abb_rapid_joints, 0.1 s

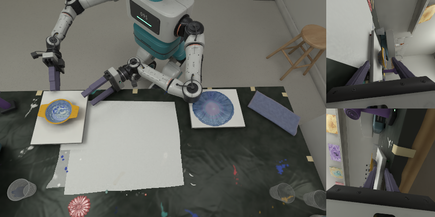R joints 65 41 -69 80 -43 20 23, 684 -70 28, 59 80 -13, -8 -11 -99, 30. L joints 80 41 -92 122 -4 -74 1, 610 101 63, 98 -13 -13, 13 -2 99, 85. Torso joints 97. Camera 717 562 809, -36 -23 -90, -66 75 7
T_ROB_R: MoveAbsJ [65.0,41.3,-68.7,79.9,-43.0,20.3,23.0], vmax, fine, tool0;
T_ROB_R: g_MoveTo 29.7;
T_ROB_L: MoveAbsJ [80.1,40.9,-92.4,122.1,-4.4,-73.7,1.3], vmax, fine, tool0;
T_ROB_L: g_MoveTo 85.3;
Set_torso [97.5];

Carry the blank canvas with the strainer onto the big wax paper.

T_ROB_R: MoveAbsJ [65.7,40.1,-69.1,78.5,-43.3,20.3,23.2], vmax, fine, tool0;
T_ROB_L: MoveAbsJ [80.1,40.8,-92.3,121.9,-4.3,-73.5,1.3], vmax, fine, tool0;
